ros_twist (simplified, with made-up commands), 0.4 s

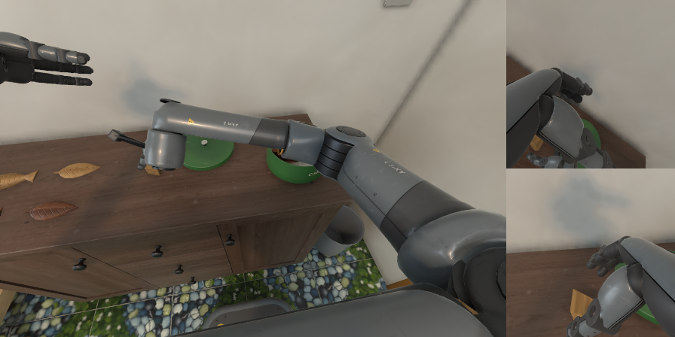R 570 217 89, 19 63 -75, 96 -29 0, 80, tips 17 -1 124, 28 95 125, 6 95 125, -13 41 66. L 556 236 351, 30 -88 -36, -81 -43 39, 96, tips 17 13 122, 29 -106 124, 6 -107 125, -18 -107 121. Camera 125 -12 519, 62 -10 -78, -16 -99 0

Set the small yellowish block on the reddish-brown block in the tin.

right_twist: {linear: {x: 0.010, y: 0.030, z: -0.101}, angular: {x: 0.00, y: 0.00, z: 0.00}}
right_gripper: {position: 0.051}
right_thumb: {thumb_x: 0.000, thumb_y: 0.036, thumb_z: 0.000}
right_index: {index_x: -0.004, index_y: -0.036, index_z: 0.000}
right_middle: {middle_x: 0.000, middle_y: -0.040, middle_z: 0.000}
right_ring: {ring_x: 0.000, ring_y: 0.000, ring_z: 0.000}
left_twist: {linear: {x: 0.000, y: 0.000, z: 0.000}, angular: {x: 0.00, y: 0.00, z: 0.00}}
left_gripper: {position: 0.096}
left_thumb: {thumb_x: 0.000, thumb_y: 0.000, thumb_z: 0.000}
left_index: {index_x: 0.000, index_y: 0.000, index_z: 0.000}
left_middle: {middle_x: 0.000, middle_y: 0.000, middle_z: 0.000}
left_ring: {ring_x: 0.000, ring_y: 0.000, ring_z: 0.000}
